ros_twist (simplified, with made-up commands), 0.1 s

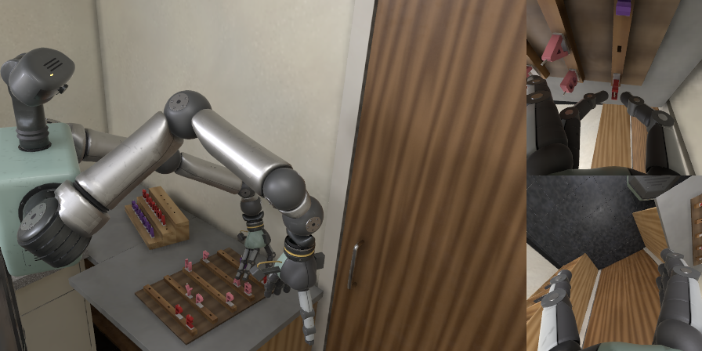R 501 -453 1297, 0 0 -100, 0 100 0, 126, tips 0 -75 145, 23 74 147, 0 74 147, -23 74 147. L 699 105 940, 8 -40 -92, 94 32 -6, 17, tips 0 18 145, 23 -98 133, 0 -16 146, -23 -102 129. Base. Camera 101 -1130 2006, 38 81 -45, 92 -40 5

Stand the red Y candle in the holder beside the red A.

right_twist: {linear: {x: 0.001, y: -0.003, z: -0.001}, angular: {x: 0.00, y: 0.00, z: 0.00}}
right_gripper: {position: 0.126}
right_thumb: {thumb_x: 0.000, thumb_y: 0.000, thumb_z: 0.000}
right_index: {index_x: 0.000, index_y: 0.000, index_z: 0.000}
right_middle: {middle_x: 0.000, middle_y: 0.000, middle_z: 0.000}
right_ring: {ring_x: 0.000, ring_y: 0.000, ring_z: 0.000}
left_twist: {linear: {x: -0.003, y: 0.002, z: -0.035}, angular: {x: 0.00, y: 0.00, z: 0.00}}
left_gripper: {position: 0.017}
left_thumb: {thumb_x: 0.000, thumb_y: 0.000, thumb_z: 0.000}
left_index: {index_x: 0.000, index_y: 0.000, index_z: 0.000}
left_middle: {middle_x: 0.000, middle_y: 0.000, middle_z: 0.000}
left_ring: {ring_x: 0.000, ring_y: 0.000, ring_z: 0.000}
cmd_vel: {linear: {x: 0.000, y: 0.000}, angular: {z: 0.00}}
